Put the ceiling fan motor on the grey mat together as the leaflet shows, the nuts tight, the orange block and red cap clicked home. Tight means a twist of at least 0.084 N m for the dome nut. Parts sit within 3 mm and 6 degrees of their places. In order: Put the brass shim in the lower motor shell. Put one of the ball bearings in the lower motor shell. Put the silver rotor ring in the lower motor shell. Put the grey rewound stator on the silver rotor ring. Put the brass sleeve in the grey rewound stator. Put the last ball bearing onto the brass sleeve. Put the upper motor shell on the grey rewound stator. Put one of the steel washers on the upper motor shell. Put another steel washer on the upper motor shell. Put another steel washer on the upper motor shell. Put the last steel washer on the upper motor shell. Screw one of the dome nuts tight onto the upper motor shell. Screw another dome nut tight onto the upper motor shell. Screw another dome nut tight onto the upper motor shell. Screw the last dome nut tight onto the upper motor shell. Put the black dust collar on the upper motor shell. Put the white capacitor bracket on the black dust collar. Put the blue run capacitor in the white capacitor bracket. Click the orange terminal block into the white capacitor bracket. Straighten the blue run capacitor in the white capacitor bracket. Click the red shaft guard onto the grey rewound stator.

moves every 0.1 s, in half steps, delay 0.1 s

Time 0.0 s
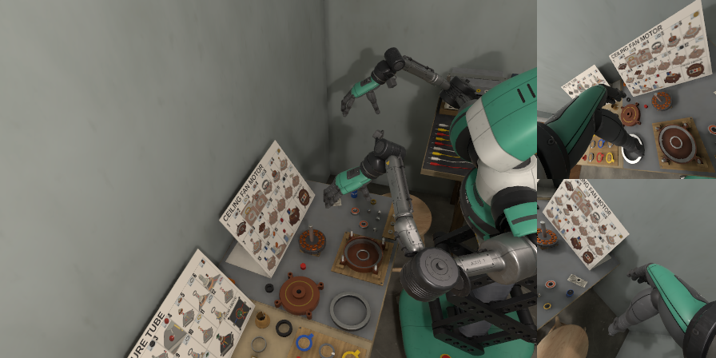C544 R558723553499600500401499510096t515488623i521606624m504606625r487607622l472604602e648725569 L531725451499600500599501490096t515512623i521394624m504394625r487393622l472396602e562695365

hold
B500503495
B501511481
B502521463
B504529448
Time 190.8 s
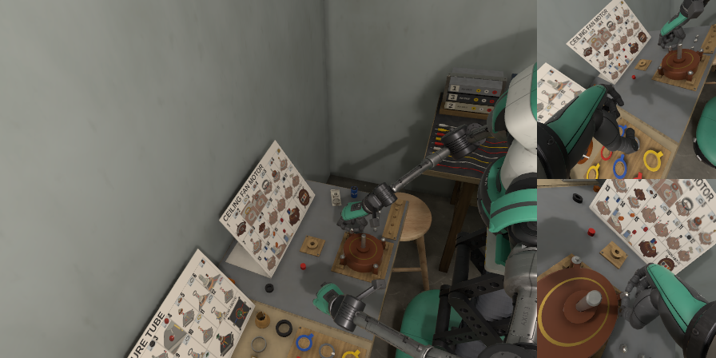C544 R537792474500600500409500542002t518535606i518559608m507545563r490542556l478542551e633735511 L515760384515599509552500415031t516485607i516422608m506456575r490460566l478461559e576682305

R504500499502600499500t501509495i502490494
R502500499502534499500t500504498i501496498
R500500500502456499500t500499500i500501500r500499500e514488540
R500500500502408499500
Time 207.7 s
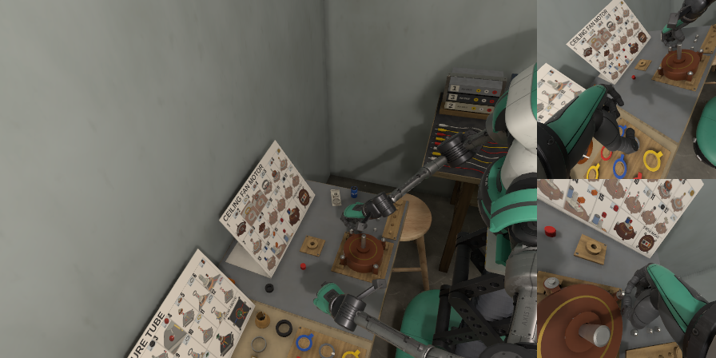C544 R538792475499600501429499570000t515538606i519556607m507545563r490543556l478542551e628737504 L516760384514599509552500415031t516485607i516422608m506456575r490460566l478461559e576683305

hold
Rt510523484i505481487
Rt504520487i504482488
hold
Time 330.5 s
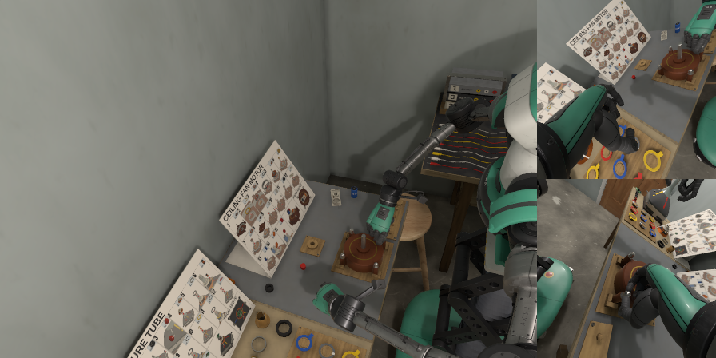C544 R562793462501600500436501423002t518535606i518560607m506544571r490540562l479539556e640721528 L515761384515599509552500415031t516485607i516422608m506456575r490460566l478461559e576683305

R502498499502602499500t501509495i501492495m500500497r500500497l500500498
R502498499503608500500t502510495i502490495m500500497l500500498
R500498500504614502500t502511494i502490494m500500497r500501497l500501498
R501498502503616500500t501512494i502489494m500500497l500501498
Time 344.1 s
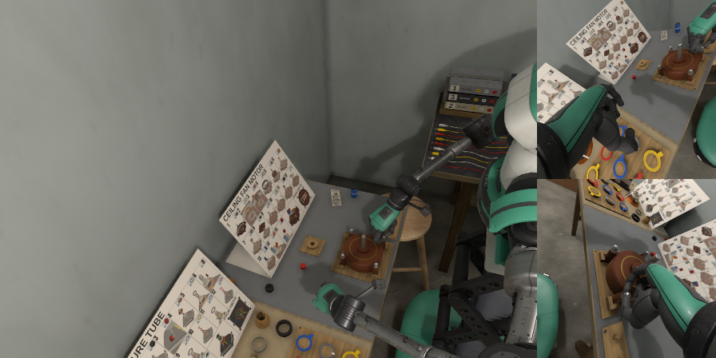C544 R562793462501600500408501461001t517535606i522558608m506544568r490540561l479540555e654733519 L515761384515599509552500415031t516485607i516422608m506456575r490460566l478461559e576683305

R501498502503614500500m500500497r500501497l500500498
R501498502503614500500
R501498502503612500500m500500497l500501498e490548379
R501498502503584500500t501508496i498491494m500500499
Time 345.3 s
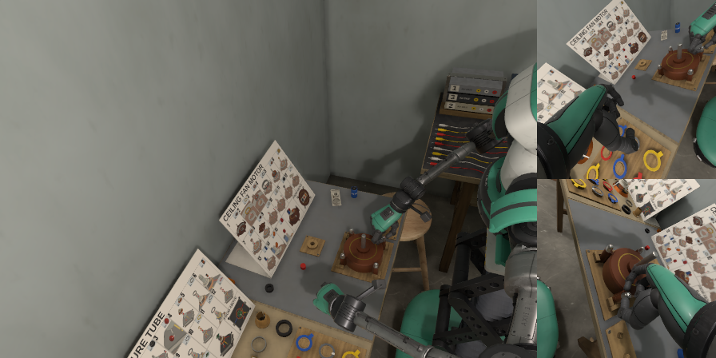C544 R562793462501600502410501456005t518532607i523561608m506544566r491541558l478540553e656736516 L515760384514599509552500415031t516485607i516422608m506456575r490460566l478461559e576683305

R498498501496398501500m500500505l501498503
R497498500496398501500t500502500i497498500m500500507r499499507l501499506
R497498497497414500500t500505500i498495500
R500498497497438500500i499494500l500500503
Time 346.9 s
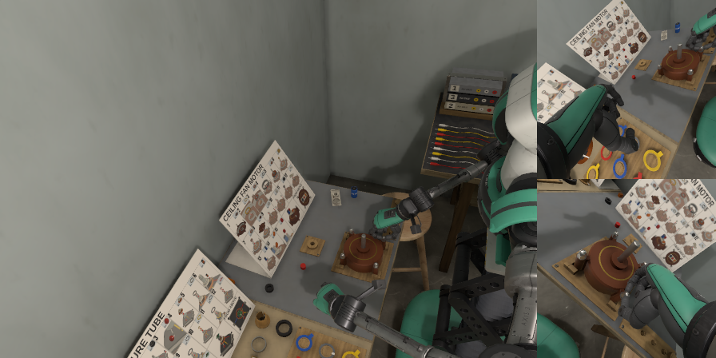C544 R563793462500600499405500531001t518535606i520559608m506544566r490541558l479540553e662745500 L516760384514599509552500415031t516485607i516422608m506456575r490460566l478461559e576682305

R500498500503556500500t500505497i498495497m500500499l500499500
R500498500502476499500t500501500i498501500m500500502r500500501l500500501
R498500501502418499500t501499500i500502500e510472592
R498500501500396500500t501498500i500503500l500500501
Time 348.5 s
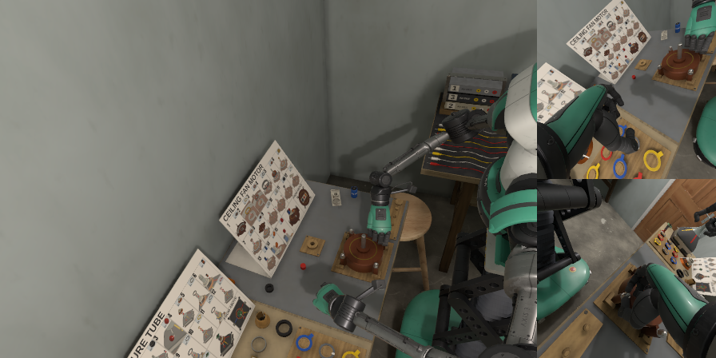C544 R562793461500600500485500401002t518534606i519558607m506543574r490540566l479539559e636727522 L515761384515599509552500415031t516485607i516422608m506456575r490460566l478461559e576683305

Ri501492495m500500497r500500497l501500497
R500500500500506500500t501511495i502491495m500500497r500500497
R500500500500524500500m500500497r500500497l501501498e515494509
R500500500500546500500i502490495m500500497r500500497l500500498
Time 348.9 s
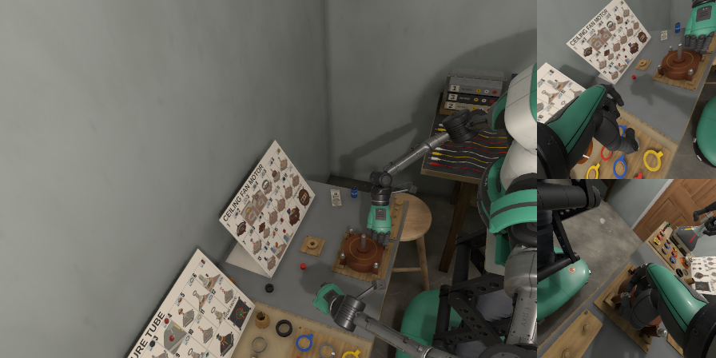C544 R562793461500600500478500403001t518535606i520558607m506544569r490540562l479540556e637726522 L515760384515599509552500415031t516485607i516422608m506456575r490460566l478461559e576682305

R501500502502570499500t501511494i501489494m500500497r500500497l500500498
R501500502502588499500m500500497l500500498e562516504
R503500500500598500500t501512494m500500497r500501497l500501498e575540478
R503500500501602502500m500500497l500501498
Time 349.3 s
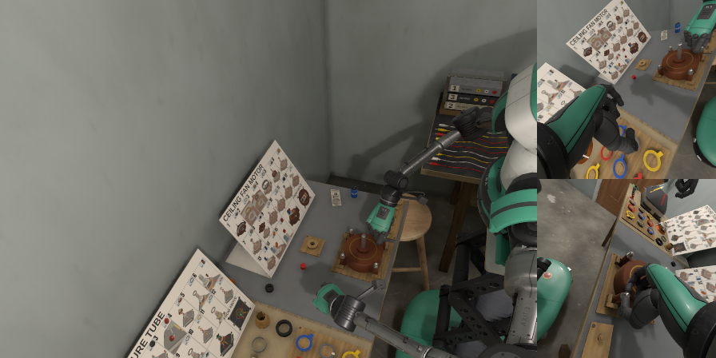C544 R562793462501600500433501426001t519535606i520558608m506544566r490540559l479540553e645727524 L515761384515599509552500415031t516485607i516422608m506456575r490460566l478461559e576682305

R503500500503606500500
R503500500503612500500m500501499r499501499l500501499
R501500502503614500500
R501500502503614500500
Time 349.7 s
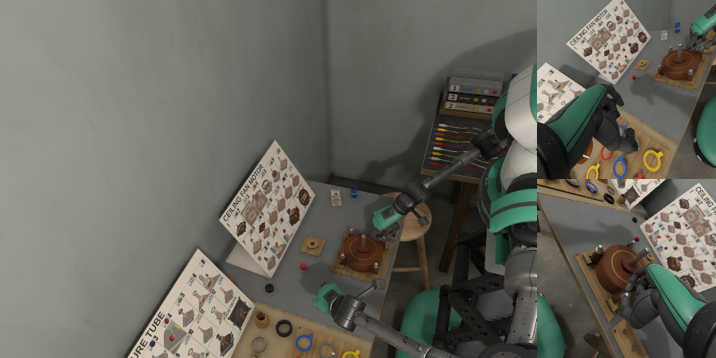C544 R562793462500600500400500496001t518535606i519559608m506544563r490541557l478541551e659739511 L515760384515599509552500415031t516485607i516422608m506456575r490460566l478461559e576682305

R501500502503612500500m500501499r500502499
R501500502502600499500t501510495i501491495r500501499e482534391
R501500502502532499500t500504498i500496498m500499500
R498500501502456499500t500499500i500501500m500499501r500499501
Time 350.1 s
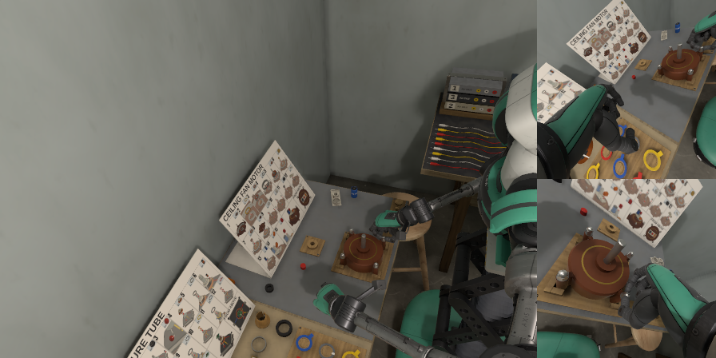C544 R563793462500600500423500563002t518535606i519559608m506545562r490543556l478542551e660750487 L515760384514599509552500415031t516485607i516422608m506456575r490460566l478461559e576682305

R498500501500408500500
R498500501498392501500t500498500i500503500
R500500500497388500500
R499500498499386498500
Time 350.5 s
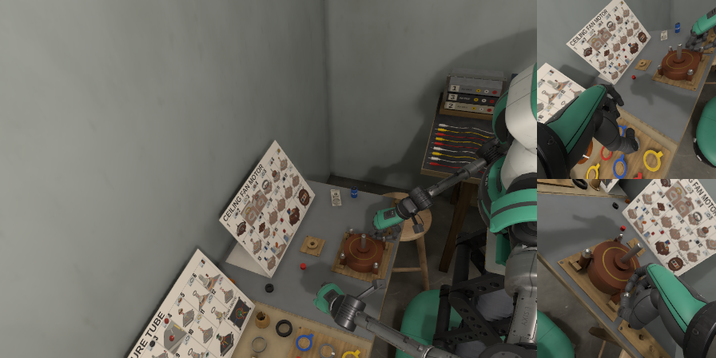C544 R562793462500600501400500502004t519533606i519561608m506544563r490542557l478541551e661744502 L516760384514599509552500415031t516485607i516422608m506456575r490460566l478461559e576682305

R499500498497390500500i500501500m500500502r500499501l500499501
R498498501496396501500t499500500i499500500m500499506r500498503l500499504
R498498501497398500500i499500500r500498503l500499503
R498498501497398500500m500500505r500498503l500500503e424460523
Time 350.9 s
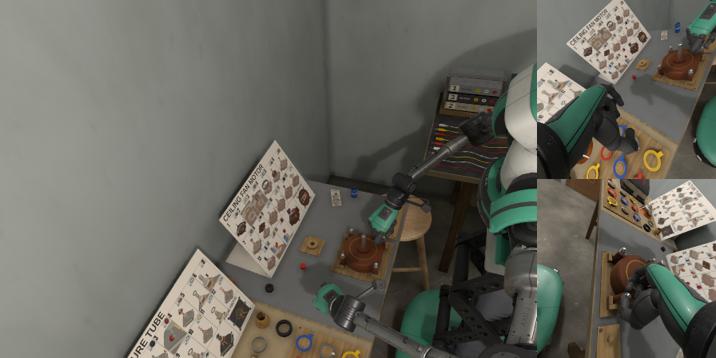C544 R562793461500600501428501430005t518533606i519561608m506543567r490540559l478540554e651731521 L515761384515599509552500415031t516485607i516422608m506456575r490460566l478461559e576682305

R497498500497408500500t499505500i500495500m500500506r500500507l501499505
R497498500497428500500r500501506
Rt500501500i500495500
R502500499499508498500t501501498i501497498
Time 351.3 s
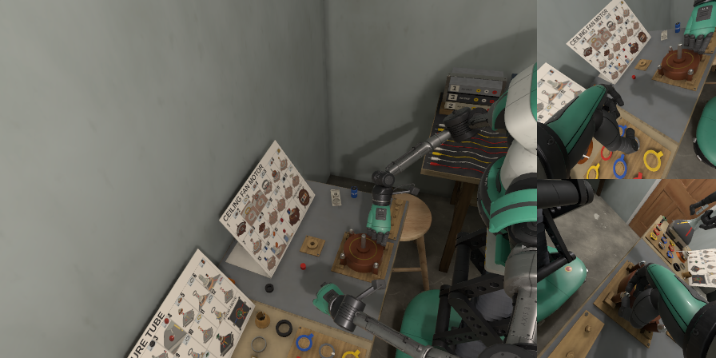C544 R562793461500600501479501402002t517534607i518559609m506543574r490540566l479539559e637726523 L515761384515599509552500415031t516485607i516422608m506456575r490460566l478461559e576682305

R501500502500548500500t501506495i501493495m500500498r500501498l500500498
R503500503500578500500t501512493i502490493m500500497r500500497
R503498500500594500500i502489493m500500497r500500497l501500497e568520499
R503498500500600500500t501512495i502488493m500500497r500500497e574542474
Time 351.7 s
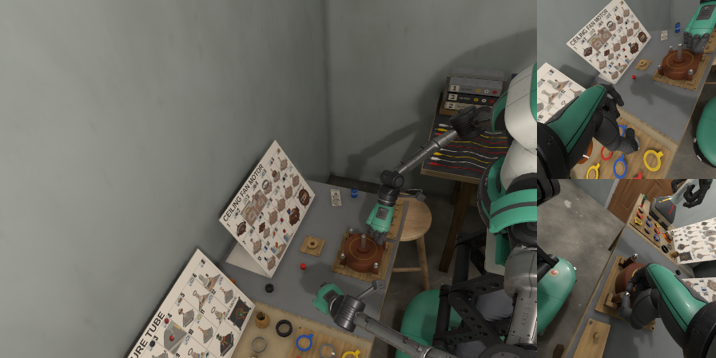C544 R562793462501600500443501418001t518535605i518559608m506543572r490540564l479539557e643726524 L515761384515599509552500415031t516485607i516422608m506456575r490460566l478461559e576682305

R503498497500604500500m500500497r500500497l501501498
R503498497503608500500m500500497r500500497l500500498
R502498499503612500500i503487492m500500497r500500497l500500498
R502498499503614500500
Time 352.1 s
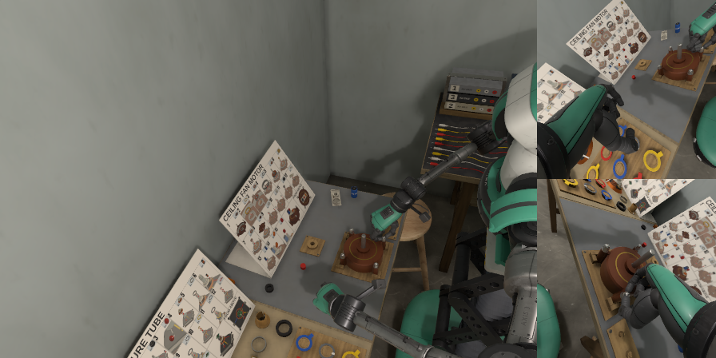C544 R562793462501600500402501481001t518536606i518559609m506543568r490540560l479540555e657737515 L515760384515599509552500415031t516485607i516422608m506456575r490460566l478461559e576682305

R500498500503614500500m500500497r500501497l500501498
R502500499503612500500e492548378
R503500500503584500500t501508496i500491495r500500499l500500499
R500500500503508500500t500502499i499498499m500500501r500499501l500499501
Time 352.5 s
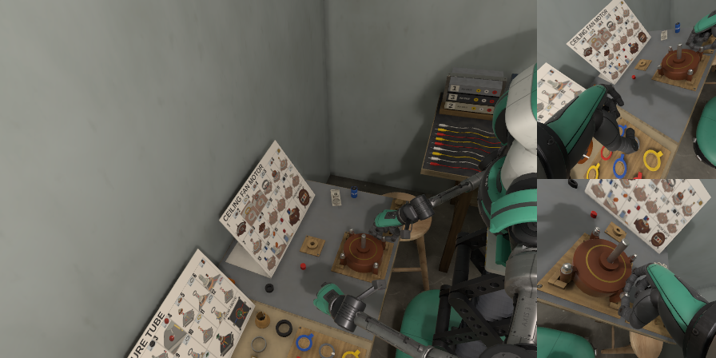C544 R563793462500600500418500558000t518535606i521558608m506543565r491541557l479541552e660749491 L516760384514599509552500415031t516485607i516422608m506456575r490460566l478461559e576682305

R497500500502438499500t500499500i500501500m500500502
R498500501500402500500t500498500i500502500r500500501
R498500501497390500500t500498500i500503500
R499500498497388500500e476434617
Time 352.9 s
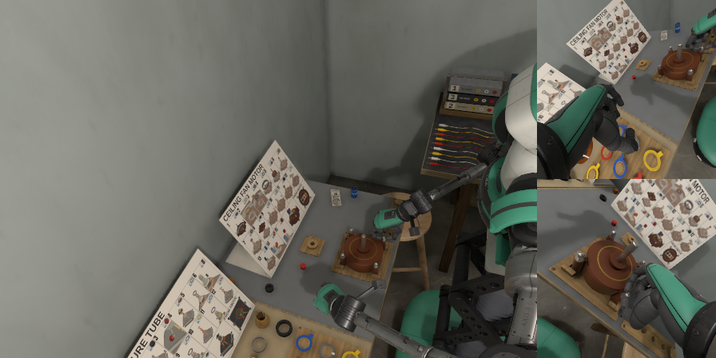C544 R563793462500600501401500516003t518534606i521560608m506543567r491540559l478540553e661746499 L516760384514599509552500415031t516485607i516422608m506456575r490460566l478461559e576682305

R499500498497388500500
R498498501497392500500i499501500m500500503r500500502l500500502
R497498503497396500500m500500505r500499503l500500504
R497498500496398501500i498500500m500500505r500500502
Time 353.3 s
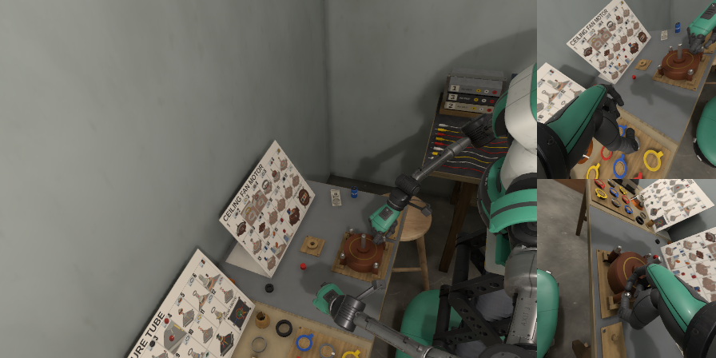C544 R562793462501600502420502440005t518533606i520562608m506543568r491540560l478539555e653732520 L515761384514599509552500415031t516485607i516422608m506456575r490460566l478461559e576682305

R497498500496400501500t500502500i499498500m500501505r499501505l501500504
R499496498497416500500t499505500i499495500
R500496497497438500500i500494500
R500498497497478500500t500500499i500498498
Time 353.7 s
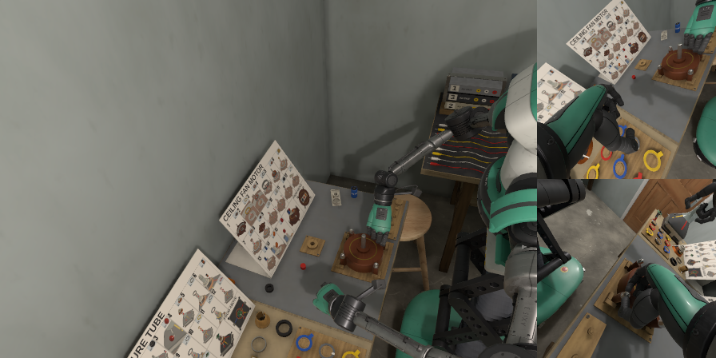C544 R562793461500600501474501404002t517534607i518560609m507544574r490540565l479539559e639726523 L515761384515599509552500415031t516485607i516422608m506456575r490460566l478461559e576682305

R500500500500520500500t501505496i501494495m500500498r500500499l500500499
R500500503502558499500t501510494i502491494m500500497r500500497l500500497
R500500503502584499500t501511494i502490494m500500497
R501500502500596500500t501509496i502491495m500500497r500500497l501500497e569528490
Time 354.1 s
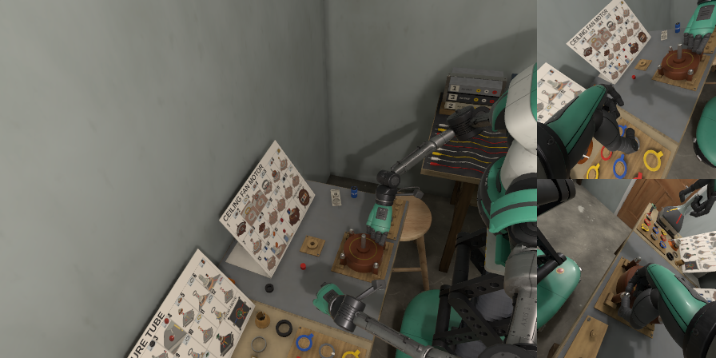C544 R562793462501600501453501412002t518535606i518559608m507544572r490540563l479540557e641726524 L515761384515599509552500415031t516485607i516422608m506456575r490460566l478461559e576682305

R503500500500600500500t500509495i502490494m500500497r500500497
R503500497500604500500t500511495i502489494m500500497l501501498
R502498499501610502500m500500497r500501497l500500498
R502498499503614500500m500500497l500500498
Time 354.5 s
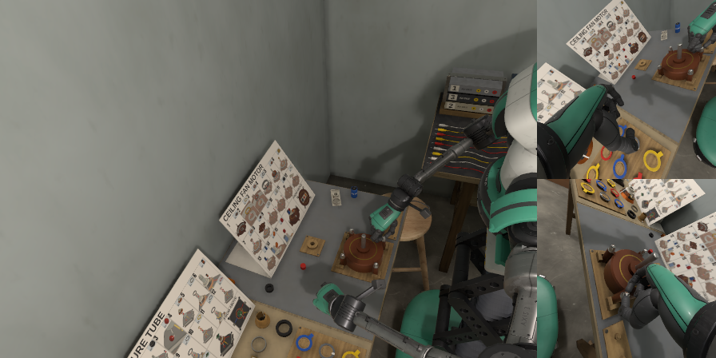C544 R562793462501600500406501467001t518535606i518559608m507544568r490540560l479540555e654734519 L515760384515599509552500415031t516485607i516422608m506456575r490460566l478461559e576682305

R500500500503614500500i503488493m500500497r500501497l500500498
R501500502503612500500
R501500502503610500500m500500497r500501498l500501498
R500500500t500506497i498494497m500500499r500500499l500500499
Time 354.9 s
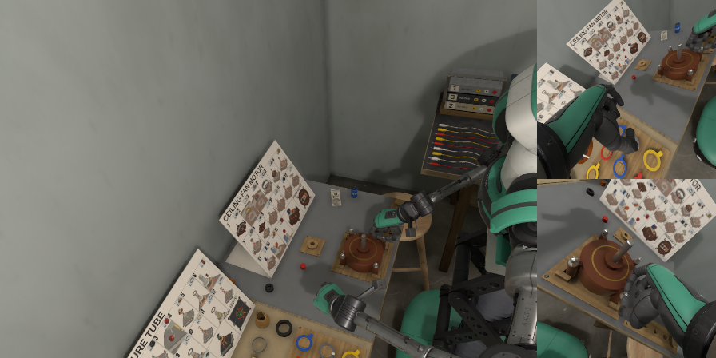C544 R563793462500600499412500547001t518535606i522558608m507544565r490541557l479540552e661747496 L516760384514599509552500415031t516485607i516422608m506456575r490460566l478461559e576682305

R500500500502484499500t500501500i498500500m500500501r500500501l500500501
R498500501502424499500t501499500i499502501m500500502e508472586
R498500501500398500500t501498500i500503500r500500501
R498500501499388498500t500498500i499503500
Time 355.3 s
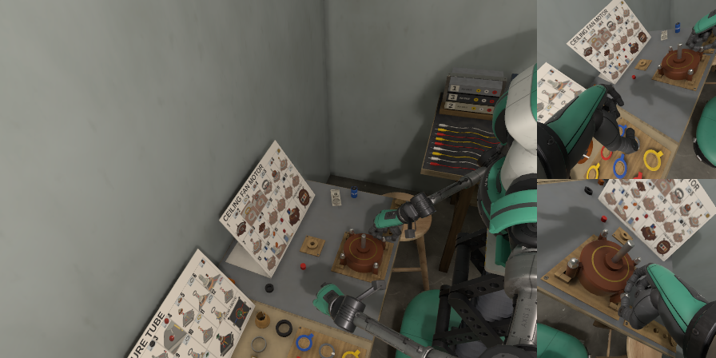C544 R562793462500600501402500521003t518534607i520560609m507544565r490541558l478540553e660745501 L516760384514599509552500415031t516485607i516422608m506456575r490460566l478461559e576682305

R499500498497386500500
R499500498497388500500i499501500m500500502r500499502l500500501
R499498498497394500500m500499505l501498503
R498498501497396500500m500500506l501498503
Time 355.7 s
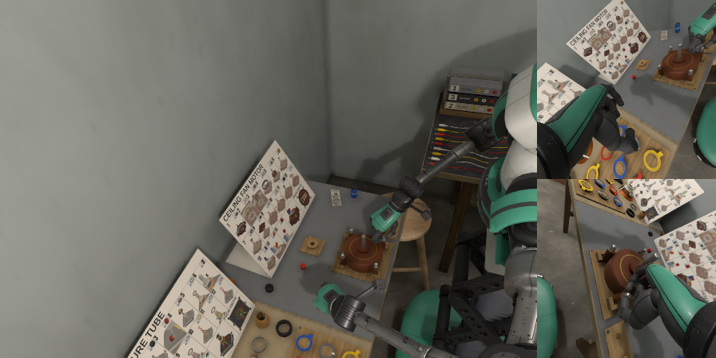C544 R562793461501600502418501443005t518532607i518562608m507544568r490541560l478540554e652732521 L515761384514599509552500415031t516485607i516422608m506456575r490460566l478461559e576682305

R498498501497398500500m500500505r500500502l501498503
R497498500496402501500t499504500i500496500m500500504r500500506l500500504
R497498497496420501500t499505500i500494500
R499498496497444500500i500497500
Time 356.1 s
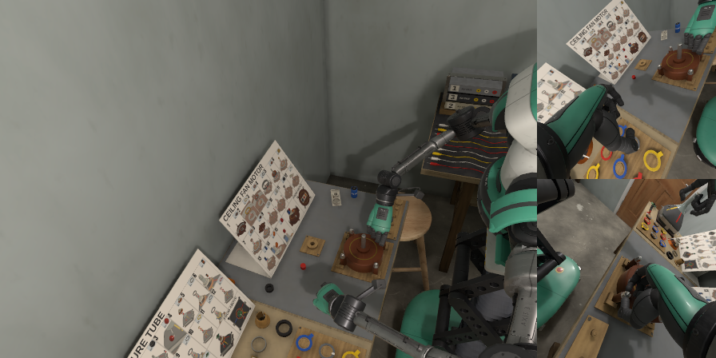C544 R562793462500600501467501406003t518534607i518560609m507543573r490540564l479538558e641726524 L515760384514599509552500415031t516485607i516422608m506456575r490460566l478461559e576682305

R500498497499470498500t500501498i500497497
Rt501506495i502493495m500500498r500500498l500501498
Rt501511493i502489493m500500497r500500497l501500497
Rt501508496i501492496m500500497l501501497
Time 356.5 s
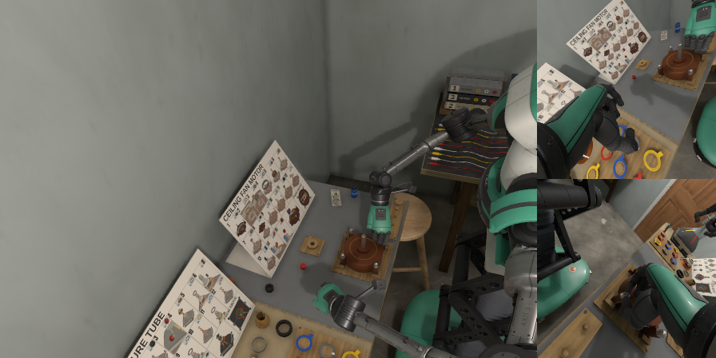C544 R562793461500600500485500401002t517534606i519559608m507543573r490540565l478539558e635726522 L515761384515599509552500415031t516485607i516422608m506456575r490460566l478461559e576682305

R502500499500504500500t500504498i501495497m500500497r500500497l501501497
R501500502500522500500m500500497r500500497
R501500502500544500500m500500497l500500498
R501500502502568499500m500500497r500500497l500500498
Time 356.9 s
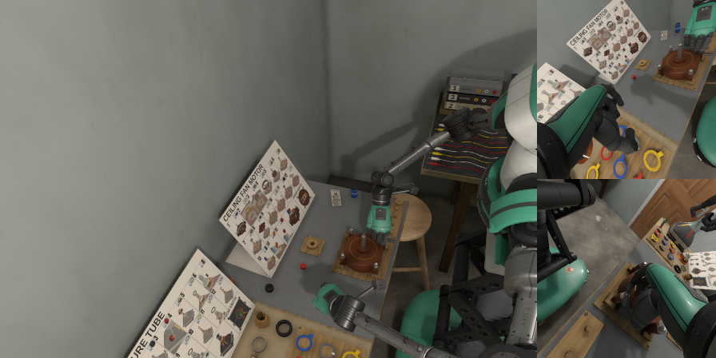C544 R562793461500600500474500403002t518534606i518559608m507543569r491540561l479540555e637726523 L515761384515599509552500415031t516485607i516422608m506456575r490460566l478461559e576682305

R501498502500588500500t500506497i501494497m500500497l500500498
R503498500500600500500t501508496i502492496m500500497r499501497l500501498e578540479
R503500500501604502500t501510495i502491495m500500497
R503500500503610500500t502511495i502489494m500501498l500501499
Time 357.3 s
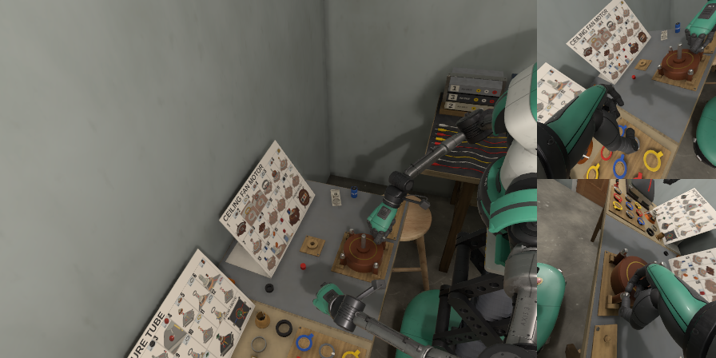C544 R562793462501600500421501439002t517535606i519559608m507544565r490541558l479541552e649729523 L515761384515599509552500415031t516485607i516422608m506456575r490460566l478461559e576682305

R503498500503612500500t502511494i502489493r500501499l500501499
R503498500503614500500m500501499
R501498502503614500500r500501499
R501500502503612500500
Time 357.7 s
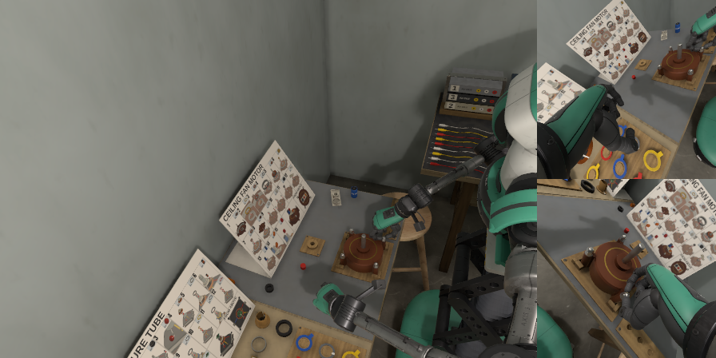C544 R562793462500600500401500517002t516534606i520559608m507545563r490542557l478542551e661743505 L515760384515599509552500415031t516485607i516422608m506456575r490460566l478461559e576683305

R503500500503600500500t503509495i500490494r500501499
R502500499502534499500t502504498i500497499r500501500e491510463
R497500497502456499500t500499500i500501501r500499500
R496500498500408500500t500498500i500502501
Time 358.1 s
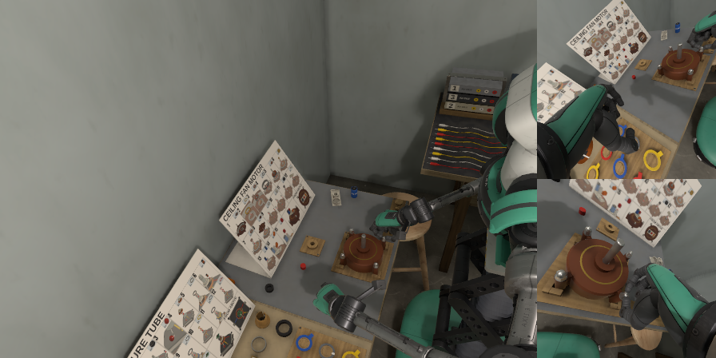C544 R563793462500600500417500556002t516534606i520558607m507545563r490543556l478542551e660750486 L515761383514599509552500415031t516485607i516422608m506456575r490460566l478461559e576682305

R499500498500392500500t500498500i500503501
R500500500500388500500
R499500498497388500500m500500501r500500501l500500501
R497500500497390500500t501500500i499501499m500499505r500499502l500498504
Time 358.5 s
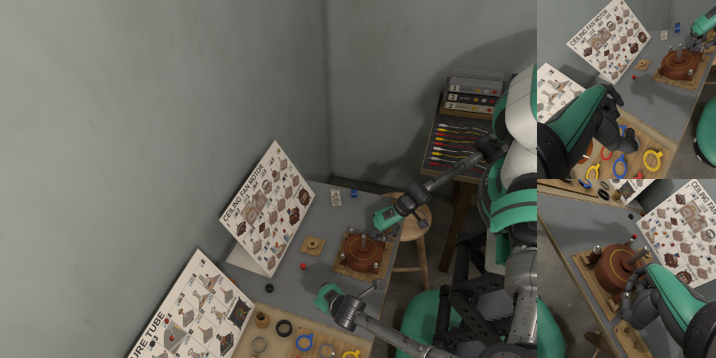C544 R562793461500600501404501471006t516532606i520561609m507545563r490541556l478542551e658738513 L516760384514599509552500415031t516485607i516422608m506456575r490460566l478461559e576682305

R497498503497396500500m500500506r500499505l500499503
R497498503497398500500t502500500m499500506l501498505
R498498501497398500500i499500500m499500506l500500503
R499498498497408500500m500499505r500500502l500500503e431476504
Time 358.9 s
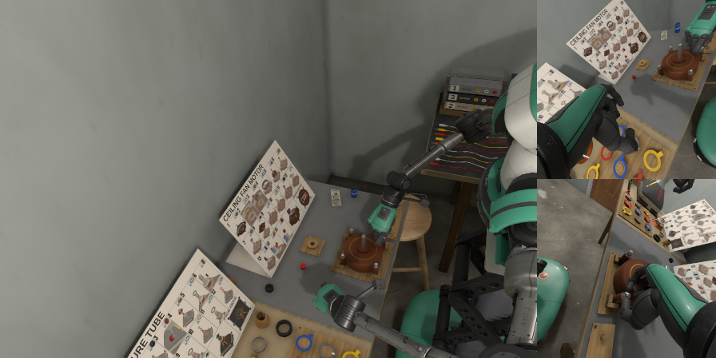C544 R562793462500600502443501418006t517532606i519562607m506544570r490540561l478540556e647729523 L515760384514599509552500415031t516485607i516422608m506456575r490460566l478461559e576682305

R499498498497428500500m500500502r500500502l500500502
R499498498497456500500m500500502r500500502
R500498497497480500500m500500501r500500502
Rr500500502l501500501
